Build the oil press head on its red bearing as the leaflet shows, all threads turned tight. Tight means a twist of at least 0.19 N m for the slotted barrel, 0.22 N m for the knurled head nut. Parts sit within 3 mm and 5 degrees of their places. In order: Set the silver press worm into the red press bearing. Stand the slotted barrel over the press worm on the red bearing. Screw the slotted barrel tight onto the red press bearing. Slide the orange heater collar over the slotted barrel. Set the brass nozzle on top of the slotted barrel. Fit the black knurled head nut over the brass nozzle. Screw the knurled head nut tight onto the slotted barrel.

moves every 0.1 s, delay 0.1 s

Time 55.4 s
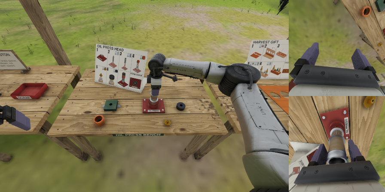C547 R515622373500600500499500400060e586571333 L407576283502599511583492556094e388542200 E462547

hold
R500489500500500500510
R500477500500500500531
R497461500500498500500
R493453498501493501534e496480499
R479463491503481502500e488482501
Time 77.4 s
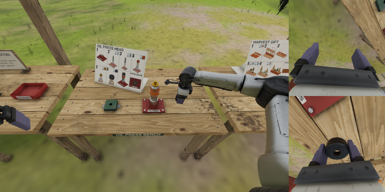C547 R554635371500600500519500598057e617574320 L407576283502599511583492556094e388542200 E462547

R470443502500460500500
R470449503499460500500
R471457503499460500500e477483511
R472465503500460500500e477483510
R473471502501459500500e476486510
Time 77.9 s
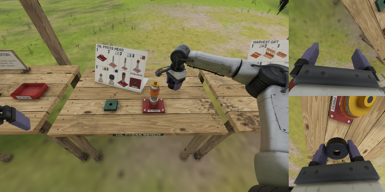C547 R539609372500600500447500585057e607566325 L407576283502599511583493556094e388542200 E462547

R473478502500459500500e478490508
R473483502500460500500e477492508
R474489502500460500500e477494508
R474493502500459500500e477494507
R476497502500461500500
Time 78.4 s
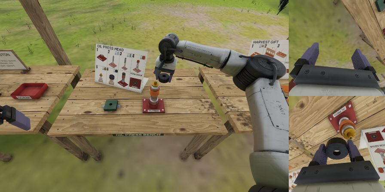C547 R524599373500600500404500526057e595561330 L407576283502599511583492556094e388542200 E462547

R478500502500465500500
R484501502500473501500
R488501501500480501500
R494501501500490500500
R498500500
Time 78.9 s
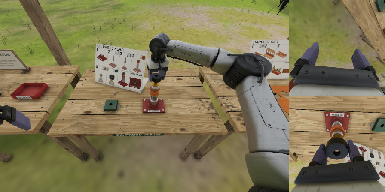C547 R515600374500600500403500475057e586560332 L407576283502599511583492556094e388542200 E462547

hold
hold
R500504500
R500510500
R500516500500499500500
R500518500
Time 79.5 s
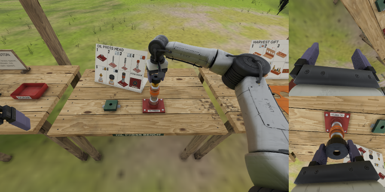C547 R515602373500600500403500475057e586561333 L407576283502599511583492556094e388542200 E462547

R500517500
R500513500
R500510500
R500508500
R501504500
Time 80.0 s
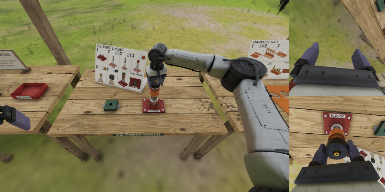C547 R515610373500600500403500474057e586565333 L407576283502599511583492556094e388542200 E462547

R500502500
hold
hold
R500502500500523500500
R500502500500545500500e499496500
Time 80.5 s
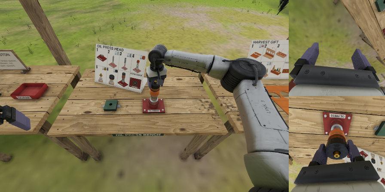C547 R515611373500600500403500477057e586565333 L407576283502599511583492556094e388542200 E462547

R500502500500554500500
R500502500500555500500
R500502500500555500500
R500502500500555500500
R500502500500555500500e499497500
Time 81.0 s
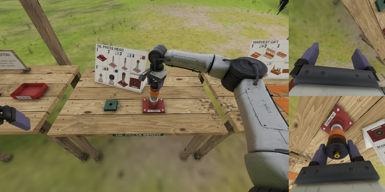C547 R515611373500600500427500568057e586564333 L407576283502599511583492556094e388542200 E462547

R500502500500555500500
R500502500500555500500
R500502500500555500500
R500502500500555500500e499497500
R500502500500555500500
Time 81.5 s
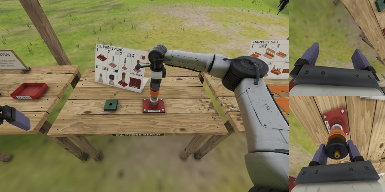C547 R515611373500600500518500598057e586563333 L407576283502599511583492556094e388542200 E462547

R500502500500555500500
R500502500500555500500
R500502500500555500500e499497500
R500502500500555500500
R500502500500555500500
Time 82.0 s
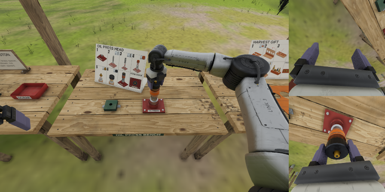C547 R515611373500600500593500538057e586562333 L407576283502599511583492556094e388542200 E462547

R500502500500555500500
R500502500500555500500e498496500
R500502500500555500500
R500502500500555500500
R500502500500555501500
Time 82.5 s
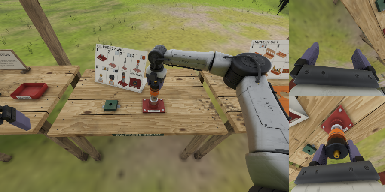C547 R515611373500600500582500442057e586560332 L407576283502599511583492556094e388542200 E462547

R500502500500555501500e501496499
R500502500500555500500
R500502500500555500500
R500502500500551500500
R500502500500533500500
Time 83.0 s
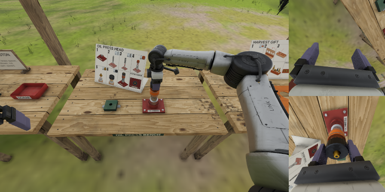C547 R515612373500600500496500400057e585559332 L407576283502599511583492556094e388542200 E462547

R500502500500513500500
hold
hold
R500502500500500500510
R500502500500500500509
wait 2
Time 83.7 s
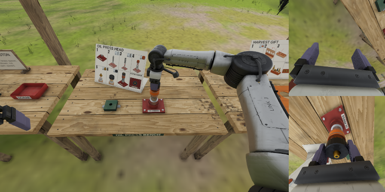C547 R515612373500600500476500403057e585559332 L407576283502599511583492556094e388542200 E462547

hold
hold
R501500500500496500500
R500500500500478500500
R500500500500458500500
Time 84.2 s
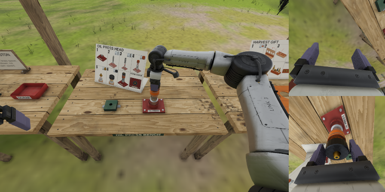C547 R515612373500600500482500402066e586559332 L407576283502599511583492556094e388542200 E462547

R500500500500448500500e500500500
R500500500500446500500
R500500500500446500500
R500501500500447500500
R500500500500447500500
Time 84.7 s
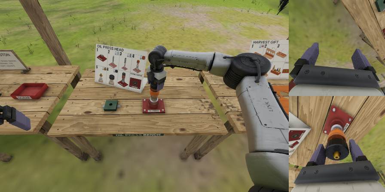C547 R515612373500600500569500428066e586560333 L407576283502599511583492556094e388542200 E462547

R500500500500446500500e500500500
R500500500500446500500
R500500500500446500500
R500500500500446500500
R500500500500446500500
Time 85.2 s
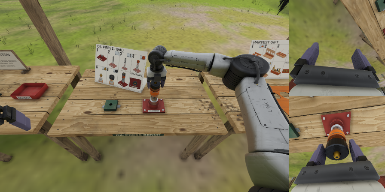C547 R515612373500600500598500518066e586562333 L407576283502599511583492556094e388542200 E462547

R500500500500447501500e500499500
R500501500500447500500
R500500500500446500500
R500500500500446500500
R500500500500447500500
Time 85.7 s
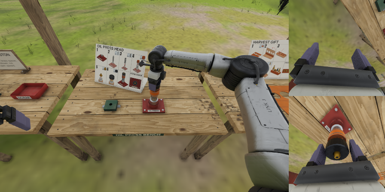C547 R515612373500600500539500592066e586562333 L407576283502599511583492556094e388542200 E462547

R500500500500447500500
R500500500500446500500e500500500
R500500500500446500500
R500499500500446500500
R500500500500446500500
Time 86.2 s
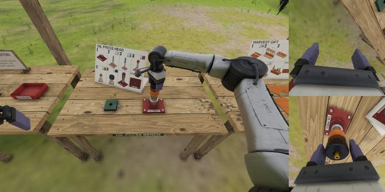C547 R515612373500600500445500583066e586564333 L407576283502599511583492556094e388542200 E462547

R500500500500446500500
R500501500500446500500e500500500
R500500500500447500500
R500499500500447500500
R500500500500446500500
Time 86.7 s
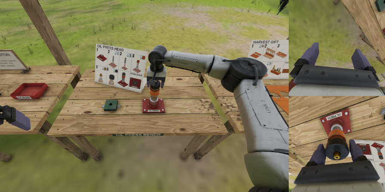C547 R515612373500600500400500500066e586565333 L407576283502599511583492556094e388542200 E462547

R500500500500446500500
R500501500500446500500e500500500
R500500500500450500500
R500500500500468500500
hold
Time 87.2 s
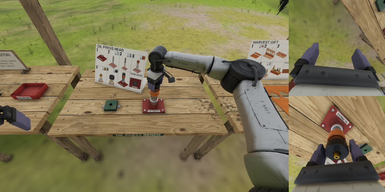C547 R515612373500600500441500419066e586566333 L407576283502599511583492556094e388542200 E462547

R500500500
R500499500500500500460
R500499500500500500460
R500500500500500500460
hold
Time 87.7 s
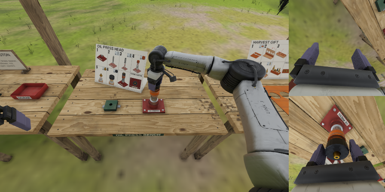C547 R515612373500600500445500417066e586566333 L407576283502599511583492556094e388542200 E462547

hold
R500500500500500500460
R500500500500504500490
R500500500500522500490
R500500500500542500490
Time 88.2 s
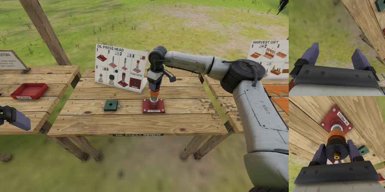C547 R515612373500600500440500420057e586566333 L407576283502599511583492556094e388542200 E462547

R500500500500552500500e499496500
R500500500500554500500
R500500500500553500500
R500500500500553500500
R500500500500554500500
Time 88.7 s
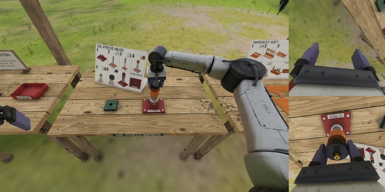C547 R515612373500600500400500492057e586565333 L407576283502599511583492556094e388542200 E462547

R500500500500554500500e499497500
R500500500500554500500
R500500500500554500500
R500500500500554500500e499497500
R500500500500554500500
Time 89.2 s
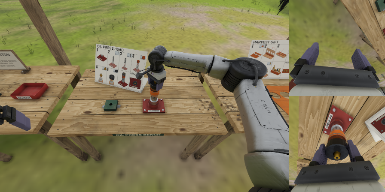C547 R515612373500600500447500585057e586565333 L407576283502599511583492556094e388542200 E462547

R501500500500553500500
R501500500500553500500
R500500500500554500500e500495499
R500500500500554500500
R500500500500554500500
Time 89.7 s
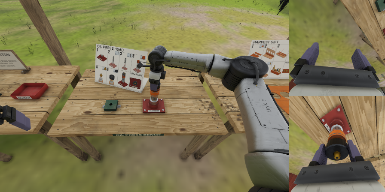C547 R515612373500600500541500591057e586563333 L407576283502599511583492556094e388542200 E462547

R500500500500554500500
R500500500500554500500
R500500500500554500500e501497499
R500500500500553500500
R500500500500553500500
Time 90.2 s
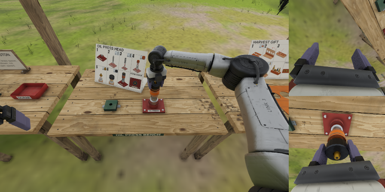C547 R515613373500600500599500515057e586562333 L407576283502599511583492556094e388542200 E462547

R500500500500554500500e500495499
R500500500500554500500
R500500500500554500500
R500500500500554500500
R500500500500554500500
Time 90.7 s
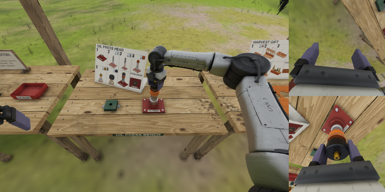C547 R515613373500600500567500426057e586560333 L407576283502599511583492556094e388542200 E462547

R500500500500554500500
R500500500500553500500e500495499
R500500500500550500500
R500500500500532500500
R500500500500512500500
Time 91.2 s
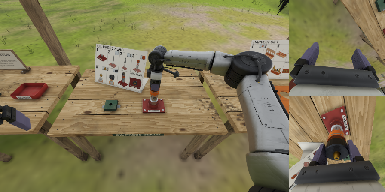C547 R515613373500600500480500402057e586559332 L407576283502599511583492556094e388542200 E462547

hold
hold
R500500500500500500510
R500500500500500500509
hold
hold
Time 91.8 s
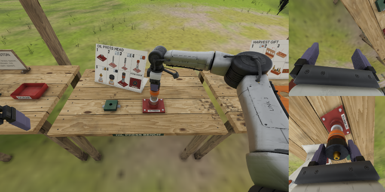C547 R515613373500600500476500403064e586559332 L407576283502599511583492556094e388542200 E462547

R500500500500496500500
R500500500500478500500
R500500500500458500500
R500500500500448500500
R500500500500447500500e500500500
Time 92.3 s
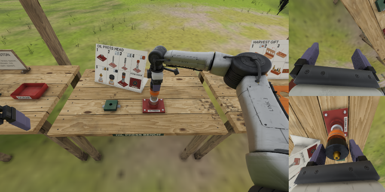C547 R515613373500600500507500400066e586560332 L407576283502599511583492556094e388542200 E462547

R500500500500446500500
R500500500501446500500
R500500500500446500500
R500500500500446500500
R500500500500446500500e500501500
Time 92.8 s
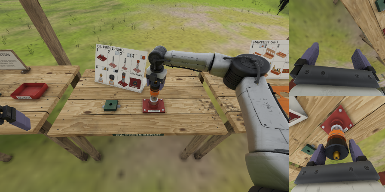C547 R515613373500600500592500460066e586561333 L407576283502599511583492556094e388542200 E462547

R500500500500447500500
R499500500500447500500
R500501500500447500500
R500500500500446500500e500500500
R500500500500446500500
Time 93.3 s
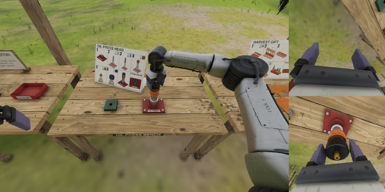C547 R515613373500600500584500554066e586563333 L407576283502599511583492556094e388542200 E462547

R500500500500446500500
R500500500500446500500
R500500500500446500500
R500500500500446500500e500500500
R500500500500447500500
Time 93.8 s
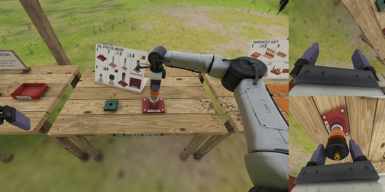C547 R515613373500600500500500600066e586564333 L407576283502599511583492556094e388542200 E462547

R500499500500447500500
R500500500500446500500
R500500500500446500500
R500501500500446500500e500499500
R500500500500447500500
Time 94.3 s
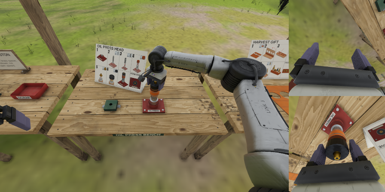C547 R515613373500600500417500555066e586565333 L407576283502599511583492556094e388542200 E462547

R500499500500447500500
R500500500500446500500
R500500500500446500500
R500500500500446500500
R500500500500447500500e499498500
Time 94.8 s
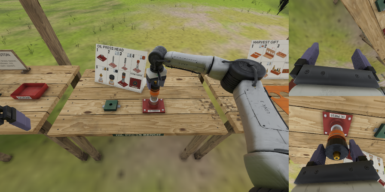C547 R515613373500600500408500461066e586566333 L407576283502599511583492556094e388542200 E462547

R500500500500450500500
R500500500500468500500
R500500500500488500500
hold
R500500500500500500460
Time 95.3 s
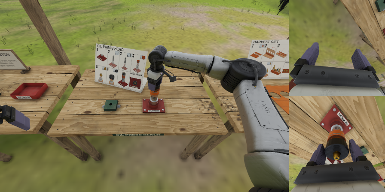C547 R515612373500600500445500417066e586565333 L407575283502599511583492556094e388542200 E462547

R500500500500500500460
R500500500500500500460
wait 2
R500500500500501500460
R500500500500501500490
R500500500500500500490
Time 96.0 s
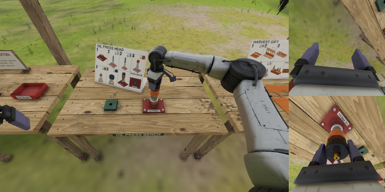C547 R515612373500600500444500417058e586565333 L407575283502599511583492556094e388542200 E462547

R500500500500503500490
R500500500500522500500
R500500500500542500500
R500500500500552500500
R500500500500554500500e499496500
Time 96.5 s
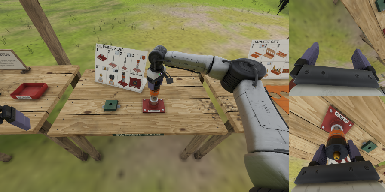C547 R515612373500600500422500438058e586566333 L407575283502599511583492556094e388542200 E462547

R500500500500553500500
R500500500500553500500
R500500500500554500500
R500500500500554500500
R500500500500554500500e499496500
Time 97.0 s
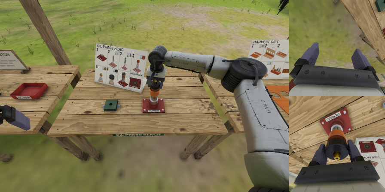C547 R515612373500600500405500531058e586565333 L407575283502599511583492556094e388542200 E462547

R500500500500554500500
R500500500500554500500
R500500500500554500500
R500500500500554500500
R500500500500554501500e501495499
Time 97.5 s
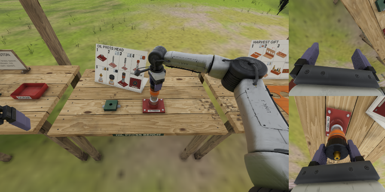C547 R515613373500600500474500597058e586564333 L407576283502599511583492556094e388542200 E462547

R500500500500553501500
R500500500500553500500
R500500500500554500500
R500500500500554500500
R500500500500554500500
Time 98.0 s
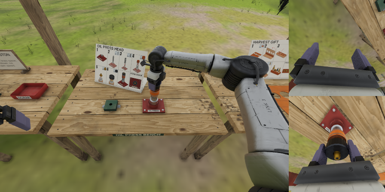C547 R515613373500600500566500575058e586563333 L407576283502599511583492556094e388542200 E462547

R500500500500554500500e500495499
R500500500500554500500
R500500500500553500500
R500500500500553500500
R500500500500554501500
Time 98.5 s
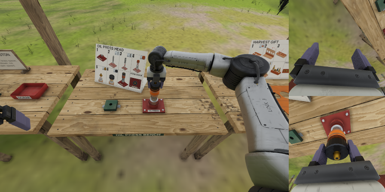C547 R515613373500600500599500486058e586562333 L407576283502599511583492556094e388542200 E462547

R500500500500554501500e501496499
R500500500500554501500
R500500500500554500500
R500500500500554500500
R500500500500554500500e501497499
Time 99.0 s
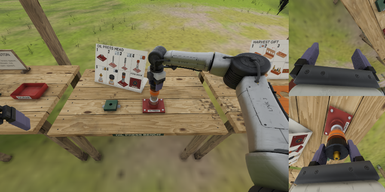C547 R515613373500600500542500409058e586560333 L407575283502599511583492556094e388542200 E462547

R500500500500550500500
R500500500500532500500
hold
hold
hold
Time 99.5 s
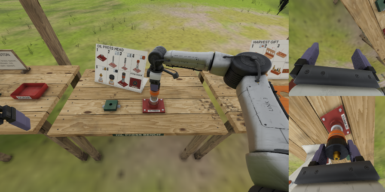C547 R515613373500600500476500403058e585560332 L407576283502599511583492556094e388542200 E462547

R500500500500500500510
R500500500500500500508
hold
hold
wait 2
R500500500500489500500
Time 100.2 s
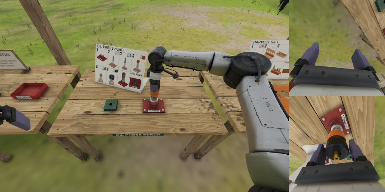C547 R515613373500600500476500403066e585560332 L407576283502599511583492556094e388542200 E462547

R500500500500469500500
R500500500500455500500e500500500
R500500500500451500500
R500500500500450500500
R501501500500449500500
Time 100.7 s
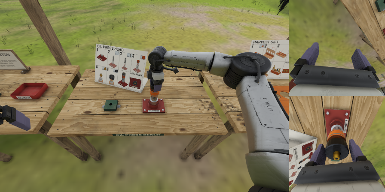C547 R515613373500600500532500405066e585560333 L407576283502599511583492556094e388542200 E462547

R500500500500450500500
R500500500500450500500e500500500
R499500500500449501500
R500499500500449501500
R500500500501450500500
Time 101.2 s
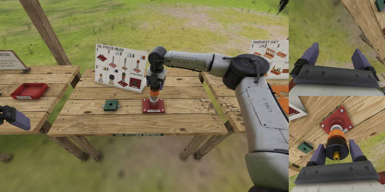C547 R515613373500600500595500469066e586562333 L407576283502599511583492556094e388542200 E462547

R500500500501450500500
R500500500500450500500e500500500
R500500500500450500500
R500500500500449500500
R500501500500450500500
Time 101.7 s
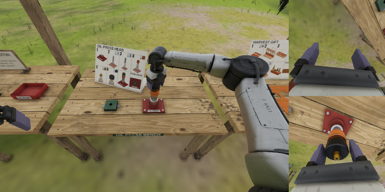C547 R515613373500600500582500557066e586563333 L407576283502599511583492556094e388542200 E462547

R500500500500461500500
R500499500500481500500
R500500500500495500500
hold
R500500500500500500460
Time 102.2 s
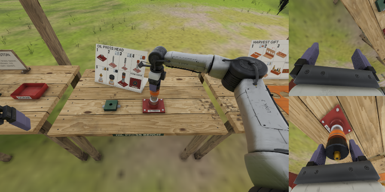C547 R515613373500600500541500591066e586564333 L407576283502599511583492556094e388542200 E462547

R500500500500500500460
R500500500500500500460
hold
R500500500500500500460
R500500500500500500490
R500500500500512500490
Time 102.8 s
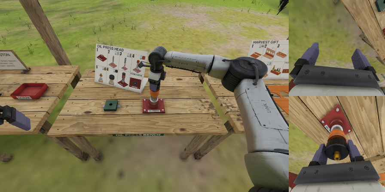C547 R515613373500600500540500591057e586564333 L407576283502599511583492556094e388542200 E462547

R500500500500533500490e498494500
R500500500500547500500
R500500500500552500500
R500500500500553500500
R500500500500553500500
